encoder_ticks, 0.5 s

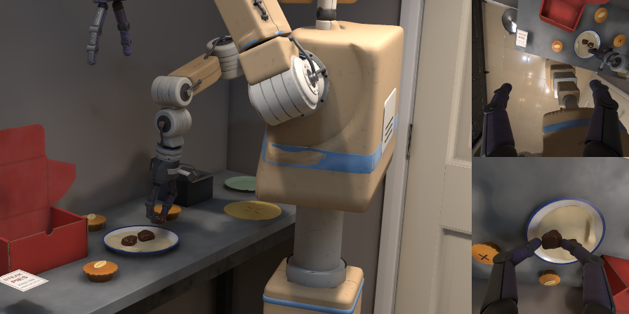R joints 85 11 -107 86 -71 -12 85, 417 -132 72, 14 -1 -99, 17 99 1, 29, tips 0 -23 145, 0 23 146. L joints 154 -9 -146 64 -74 82 -130, 399 154 493, 1 0 -100, 0 -100 0, 126, tips 0 75 146, 0 -74 147. Torso joints 609. Base. Camera -261 1464 681, 28 -92 -26, -95 -30 3
3018,2168,836,3023,1242,1911,3011,29,0,-23,145,0,23,146,3795,1943,383,2780,1203,2979,567,126,0,75,146,0,-74,147,609,0,0,2048

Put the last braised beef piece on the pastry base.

2961,2041,794,2824,1295,1939,2969,15,0,-22,145,0,21,146,3794,1945,385,2780,1202,2977,567,126,0,75,146,0,-74,147,609,0,0,2048
